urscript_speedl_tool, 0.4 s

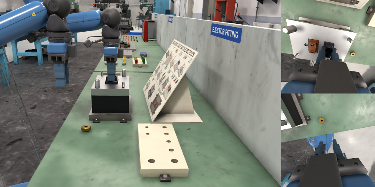R -238 216 775, 0 100 0, 4 0 -100, 31. L -109 253 985, 0 100 0, 4 0 -100, 21. Base. Camera 398, 1 31 95, 100 -2 0

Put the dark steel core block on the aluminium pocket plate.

speedl(in_tool([0.000, 0.000, 0.000, 0.00, 0.00, 0.00]), a=5) # right
rq_move(170) # right
speedl(in_tool([0.000, 0.000, 0.008, 0.00, -0.01, 0.00]), a=5) # left
rq_move(255) # left
set_base([0.000, 0.000, 0.000])
